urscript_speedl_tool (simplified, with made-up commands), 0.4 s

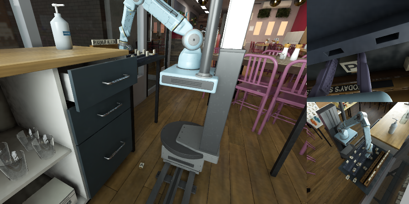R -257 168 1262, -19 98 9, -44 0 -90, 37. Base. Camera 982, 1 42 91, 100 -3 0

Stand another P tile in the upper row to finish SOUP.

speedl(in_tool([0.000, -0.002, 0.000, 0.00, 0.00, 0.00]), a=5)
rq_move(167)
set_base([0.000, 0.000, 0.000])
